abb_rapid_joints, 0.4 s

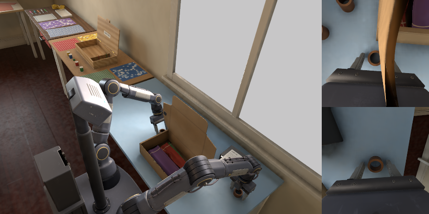R joints 6 37 -13 71 -13 67 -10, 549 -368 16, 0 0 -100, -1 -100 0, 64. L joints 9 30 5 92 2 59 -97, 491 192 19, -1 -42 -91, -100 1 0, 64. Torso joints 345. Base. Camera -166 -624 1070, 48 61 -63, 81 -59 3
T_ROB_R: MoveAbsJ [5.6,37.3,-12.7,71.1,-12.6,67.1,-10.2], vmax, fine, tool0;
T_ROB_R: g_MoveTo 64.4;
T_ROB_L: MoveAbsJ [9.4,29.7,5.2,92.2,2.5,58.8,-97.0], vmax, fine, tool0;
T_ROB_L: g_MoveTo 63.5;
Set_torso [344.5];
Set_base [0.0,0.0,0.0];

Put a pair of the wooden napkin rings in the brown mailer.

T_ROB_R: MoveAbsJ [5.7,37.5,-12.7,70.8,-12.6,67.2,-10.2], vmax, fine, tool0;
T_ROB_R: g_MoveTo 59.4;
T_ROB_L: MoveAbsJ [9.3,29.6,5.2,92.3,2.4,58.8,-96.8], vmax, fine, tool0;
T_ROB_L: g_MoveTo 58.5;
Set_base [0.0,-0.1,0.0];
